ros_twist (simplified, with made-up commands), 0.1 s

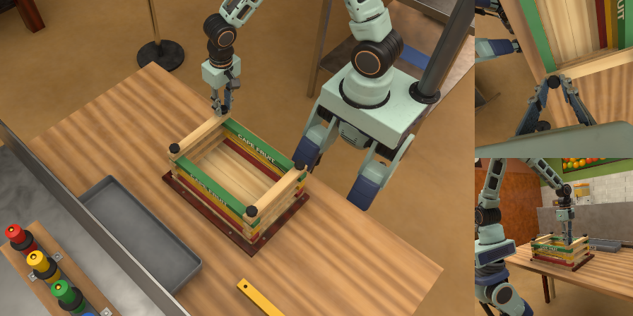R 327 -297 182, 0 -1 -100, 100 -6 0, 29. Base. Camera 940 347 1154, -42 -40 -81, -68 73 -1

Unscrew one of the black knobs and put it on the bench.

twist: {linear: {x: 0.000, y: 0.000, z: 0.000}, angular: {x: 0.04, y: 0.00, z: -0.01}}
gripper: {position: 0.001}
cmd_vel: {linear: {x: 0.000, y: 0.000}, angular: {z: 0.00}}
